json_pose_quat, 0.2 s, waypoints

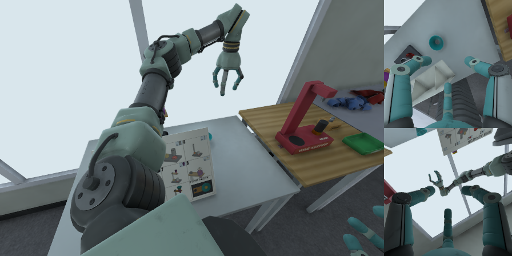R 372 -26 303, 0 100 0, -61 0 79, 60, tips 0 -38 146, 33 19 146, -33 19 147. L 526 498 318, 1 1 -100, 92 -40 0, 73, tips 0 45 146, 39 -22 147, -38 -22 146. Base. Head 56 40. Camera 73 71 606, 42 64 -65, 83 -55 0
{"right": {"position": [0.372, -0.026, 0.303], "rotation": [0.229, -0.226, 0.669, 0.671], "gripper": 0.060, "thumb": [0.000, -0.038, 0.146], "index": [0.033, 0.019, 0.146], "middle": [-0.033, 0.019, 0.147]}, "left": {"position": [0.526, 0.498, 0.318], "rotation": [0.002, -0.835, -0.550, -0.004], "gripper": 0.073, "thumb": [0.000, 0.045, 0.146], "index": [0.039, -0.022, 0.147], "middle": [-0.038, -0.022, 0.146]}, "base": [0.000, 0.000, 0.000], "head": [0.985, 0.703]}

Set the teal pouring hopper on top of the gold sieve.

{"right": {"position": [0.372, -0.026, 0.304], "gripper": 0.059}, "left": {"position": [0.514, 0.505, 0.275], "rotation": [0.002, -0.835, -0.549, -0.027], "gripper": 0.108, "thumb": [0.000, 0.062, 0.146], "index": [0.055, -0.032, 0.147], "middle": [-0.054, -0.031, 0.146]}}
